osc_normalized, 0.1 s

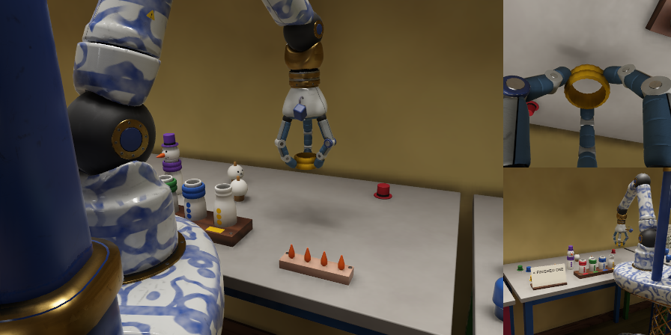R 375 -262 150, 1 -2 -100, 62 78 -1, 42, tips 0 -28 146, 25 14 146, -26 15 146. Base. Camera -406 -221 392, 95 9 -31, 8 -100 -4

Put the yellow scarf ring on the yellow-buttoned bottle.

[0.000, 0.000, 0.000, 0.000, 0.000, 0.000, 0.62, 0.000, 0.000, 0.000, 0.000, 0.000, 0.000, 0.000, 0.000, 0.000, -0.026, 0.135, 0.001]
